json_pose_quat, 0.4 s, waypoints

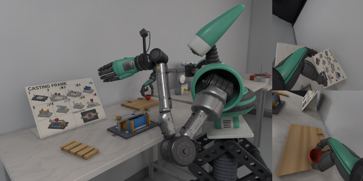R 509 -540 64, -14 22 -97, 87 50 -1, 50, tips 15 14 124, 24 79 125, 6 79 125, -9 40 61, -21 40 55. L 465 253 373, 68 -70 -23, -69 -71 14, 96, tips 15 12 123, 21 -106 124, 4 -106 125, -13 -107 122, -28 -104 102. Base. Camera 127 1030 455, 29 -93 -21, -96 -29 -4
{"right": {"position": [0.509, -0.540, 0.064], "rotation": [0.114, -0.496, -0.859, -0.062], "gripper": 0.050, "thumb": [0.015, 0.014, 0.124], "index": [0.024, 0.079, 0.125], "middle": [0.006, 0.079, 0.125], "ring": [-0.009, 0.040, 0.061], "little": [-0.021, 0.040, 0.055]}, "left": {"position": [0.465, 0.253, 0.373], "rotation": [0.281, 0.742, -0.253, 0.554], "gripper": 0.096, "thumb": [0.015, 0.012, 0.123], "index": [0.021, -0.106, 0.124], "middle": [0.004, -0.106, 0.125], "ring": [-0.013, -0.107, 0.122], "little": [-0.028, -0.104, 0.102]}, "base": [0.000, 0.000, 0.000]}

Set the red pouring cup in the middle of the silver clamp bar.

{"right": {"position": [0.505, -0.492, 0.106], "rotation": [0.114, -0.495, -0.859, -0.066], "gripper": 0.035, "thumb": [0.016, 0.028, 0.123], "index": [0.023, 0.071, 0.124], "middle": [0.006, 0.073, 0.124], "ring": [-0.009, 0.040, 0.057], "little": [-0.021, 0.040, 0.052]}, "base": [0.000, 0.000, -0.001]}
